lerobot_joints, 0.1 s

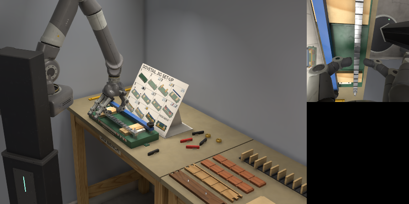R joints 22 25 -16 137 11 26 153, 337 -208 105, -4 2 -100, -85 53 5, 29, tips 0 -27 158, 30 125 156, 0 25 160, -30 124 157. Torso joints 880. Base. Camera -1443 -1157 1053, 85 35 -40, 38 -92 0
{"j1.pos": 21.9, "j2.pos": 25.4, "j3.pos": -15.8, "j4.pos": 136.9, "j5.pos": 11.2, "j6.pos": 25.5, "j7.pos": 152.6, "grip.pos": 19, "thumb_x.pos": 0.0, "thumb_y.pos": -27.1, "thumb_z.pos": 158.0, "index_x.pos": 30.3, "index_y.pos": 125.4, "index_z.pos": 156.2, "middle_x.pos": 0.0, "middle_y.pos": 24.9, "middle_z.pos": 160.2, "ring_x.pos": -30.3, "ring_y.pos": 124.4, "ring_z.pos": 157.2, "t1.pos": 880.1, "forward.pos": 0.0, "left.pos": 0.0, "turn_left.pos": 0.0}

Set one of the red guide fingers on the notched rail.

{"j1.pos": 21.5, "j2.pos": 25.2, "j3.pos": -16.2, "j4.pos": 136.8, "j5.pos": 10.7, "j6.pos": 26.2, "j7.pos": 152.7, "grip.pos": 19, "thumb_x.pos": 0.0, "thumb_y.pos": -27.4, "thumb_z.pos": 158.0, "index_x.pos": 30.3, "index_y.pos": 123.7, "index_z.pos": 157.1, "middle_x.pos": 0.0, "middle_y.pos": 25.6, "middle_z.pos": 160.2, "ring_x.pos": -30.3, "ring_y.pos": 124.3, "ring_z.pos": 157.2, "t1.pos": 880.0, "forward.pos": 0.0, "left.pos": 0.0, "turn_left.pos": 0.0}
